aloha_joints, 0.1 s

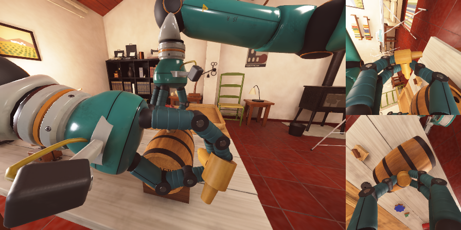R joints 89 52 -58 107 -94 97 138, 462 -115 192, -1 1 -100, -41 91 2, 21, tips 0 -20 145, 12 18 146, -12 19 145. L joints 105 50 -106 125 -128 -7 -158, 293 -109 201, -22 -90 -37, 7 36 -93, 17, tips 0 21 145, 12 -17 146, -12 -10 147. Torso joints 436. Base. Camera 192 -30 297, 91 -30 -30, -32 -95 0
[1.836, 0.877, -1.842, 2.189, -2.231, -0.127, -2.758, 0.14, 0.000, 0.021, 0.145, 0.012, -0.017, 0.146, -0.012, -0.010, 0.147, 1.559, 0.915, -1.018, 1.871, -1.635, 1.701, 2.413, 0.17, 0.000, -0.020, 0.145, 0.012, 0.018, 0.146, -0.012, 0.019, 0.145, 0.436, 0.000, 0.000, 0.000]

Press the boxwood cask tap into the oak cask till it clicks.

[1.835, 0.877, -1.842, 2.189, -2.231, -0.127, -2.758, 0.02, 0.000, -0.001, 0.136, 0.012, 0.000, 0.139, -0.012, 0.010, 0.137, 1.550, 0.913, -1.024, 1.871, -1.646, 1.692, 2.412, 0.05, 0.000, 0.010, 0.130, 0.012, -0.005, 0.136, -0.012, -0.007, 0.132, 0.436, 0.000, 0.000, 0.000]
